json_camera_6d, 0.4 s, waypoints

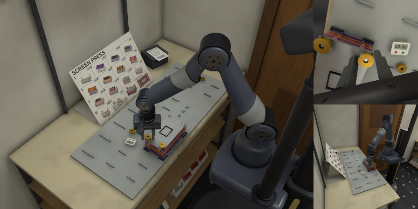R -38 139 1353, 1 71 71, -100 2 0, 33. Base. Camera 1153, -1 -71 -71
{"arm": {"position": [-0.038, 0.139, 1.353], "rotation": [0.014, 0.709, -0.705, -1.000, 0.019, -0.001], "gripper": 0.033}, "base": [0.000, 0.000, 0.000]}

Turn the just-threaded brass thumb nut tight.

{"arm": {"position": [-0.038, 0.139, 1.352], "rotation": [0.012, 0.709, -0.705, -1.000, 0.017, 0.000], "gripper": 0.014}, "base": [0.000, 0.000, 0.000]}
